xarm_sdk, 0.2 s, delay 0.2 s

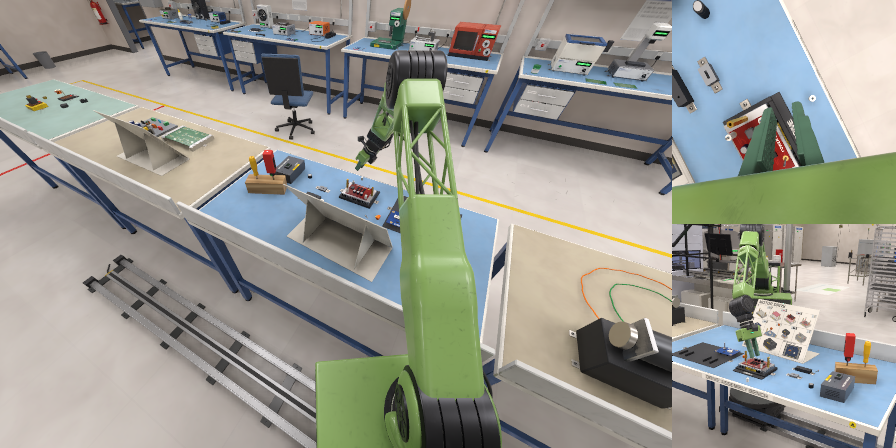R 1081 -7 101, 32 29 -90, 68 -73 1, 22. Base. Camera 19 189 852, 67 -5 -74, -8 -100 0
arm.set_servo_cartesian([1080.9, -6.7, 100.9, 179.6, -25.3, 43.2])
arm.set_gripper_position(178)
base.move(0.0, 0.0, 0.0)

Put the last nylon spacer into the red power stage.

arm.set_servo_cartesian([1114.7, -33.8, 85.2, 179.6, -27.5, 30.1])
